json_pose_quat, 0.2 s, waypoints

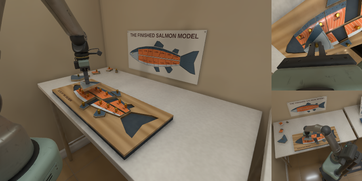R 521 -21 918, 0 -1 -100, -89 -46 0, 12. Base. Camera -146 -339 1172, 91 7 -42, 7 -100 -2
{"arm": {"position": [0.521, -0.021, 0.918], "rotation": [0.004, 0.854, -0.520, 0.005], "gripper": 0.012}, "base": [0.000, 0.000, 0.000]}

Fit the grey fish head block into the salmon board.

{"arm": {"position": [0.562, 0.024, 0.918], "rotation": [0.004, 0.836, -0.549, 0.005], "gripper": 0.000}}
